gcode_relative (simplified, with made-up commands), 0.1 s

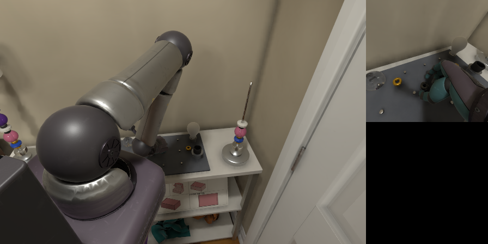R 494 118 35, 17 38 -91, 91 -42 0, 24, tips 15 20 124, 15 73 126, 6 44 74, -10 40 66, -21 39 60. Base. Camera -117 -219 765, 74 23 -64, 30 -95 0

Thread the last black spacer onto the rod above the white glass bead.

G91 G1 X0.1 Y0.0 Z-2.6 A0.0 B0.0 C0.0 S16.3
M100 (thumb) 0.0 1.3 -0.5
M100 (index) 0.0 -1.4 -0.5
M100 (little) -0.3 1.1 -1.0
